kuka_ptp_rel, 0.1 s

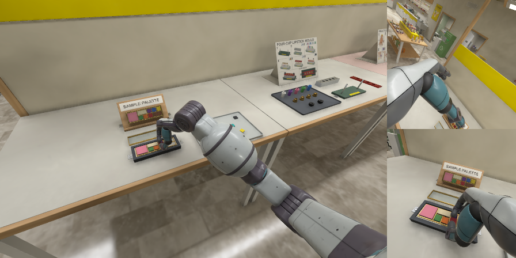R joints 55 28 -26 110 33 -79 43, 750 -103 34, 0 35 -94, 100 -1 0, 6, tips 24 38 134, 27 73 136, 9 55 79. L joints 125 43 -56 135 48 -115 149, 621 100 580, 76 -48 -44, -53 -85 0, 119, tips 21 14 152, 30 -130 154, 6 -130 154. Torso joints 449. Head -23 40. Camera 210 -33 565, 70 -30 -65, -39 -92 0

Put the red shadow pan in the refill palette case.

R: PTP_REL {A1 -0.32, A2 -0.05, A3 -0.10, A4 0.23, A5 -0.95, A6 0.29, A7 0.42}
R: GRIP(0.0)
